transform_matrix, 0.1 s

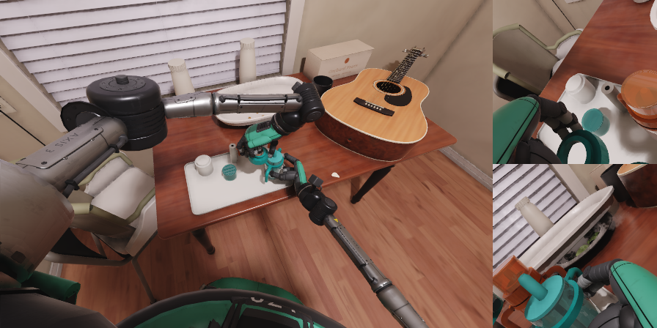R 525 20 795, 29 93 -24, 96 -30 0, 50, tips 15 14 124, 24 79 125, 7 80 125, -10 42 56, -22 42 51. L 491 67 885, -1 -2 -100, 2 -100 2, 52, tips 16 -13 124, 25 -80 125, 5 -81 125, -10 -41 57, -22 -41 52. Base. Head 12 48. Camera 113 16 1331, 59 14 -80, 21 -98 -2
right matrix: 0.069 0.955 0.288 0.525 0.228 -0.296 0.928 0.020 0.971 0.002 -0.239 0.795; gripper: 0.050; thumb: 0.015 0.014 0.124; index: 0.024 0.079 0.125; middle: 0.007 0.080 0.125; ring: -0.010 0.042 0.056; little: -0.022 0.042 0.051
left matrix: 1.000 0.022 -0.008 0.491 0.022 -1.000 -0.018 0.067 -0.008 0.018 -1.000 0.885; gripper: 0.052; thumb: 0.016 -0.013 0.124; index: 0.025 -0.080 0.125; middle: 0.005 -0.081 0.125; ring: -0.010 -0.041 0.057; little: -0.022 -0.041 0.052
base: 0.000 0.000 0.000
head: 0.209 0.837

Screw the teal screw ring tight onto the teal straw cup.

right matrix: 0.069 0.955 0.287 0.525 0.228 -0.295 0.928 0.020 0.971 0.002 -0.239 0.795; gripper: 0.035; thumb: 0.021 0.061 0.106; index: 0.022 0.053 0.119; middle: 0.006 0.054 0.116; ring: -0.010 0.043 0.056
left matrix: 0.987 0.161 -0.006 0.515 0.161 -0.987 -0.018 0.036 -0.008 0.017 -1.000 0.914; gripper: 0.037; thumb: 0.020 -0.061 0.107; index: 0.022 -0.054 0.119; middle: 0.005 -0.054 0.116; ring: -0.010 -0.042 0.056; little: -0.021 -0.041 0.052
